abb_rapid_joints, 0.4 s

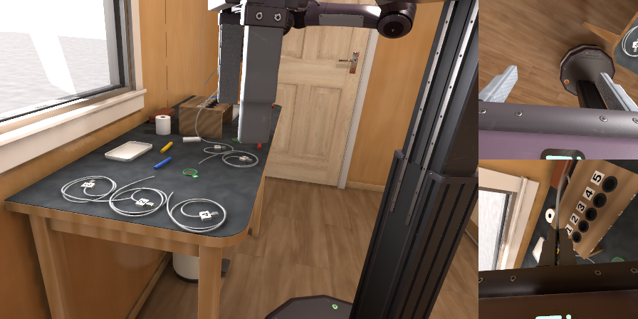R joints -50 15 54 121 -45 -19 113, 309 -520 240, 72 -18 -67, -70 -24 -68, 3. L joints -51 126 32 113 -60 11 140, 430 314 294, 0 0 -100, 0 -100 0, 110. Torso joints 931. Base. Camera 481 574 353, -19 -90 -38, -98 18 7
T_ROB_R: MoveAbsJ [-49.5,14.6,53.9,120.7,-45.0,-19.2,112.7], vmax, fine, tool0;
T_ROB_R: g_MoveTo 3.0;
T_ROB_L: MoveAbsJ [-50.7,125.5,32.0,112.6,-59.7,11.2,139.8], vmax, fine, tool0;
T_ROB_L: g_MoveTo 110.0;
Set_torso [930.6];
Set_base [0.0,0.0,0.0];

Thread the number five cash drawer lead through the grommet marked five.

T_ROB_R: MoveAbsJ [-43.2,10.8,46.4,125.1,-31.6,-40.4,112.3], vmax, fine, tool0;
T_ROB_R: g_MoveTo 0.0;
T_ROB_L: MoveAbsJ [-50.7,125.6,32.1,112.5,-59.7,11.2,139.9], vmax, fine, tool0;
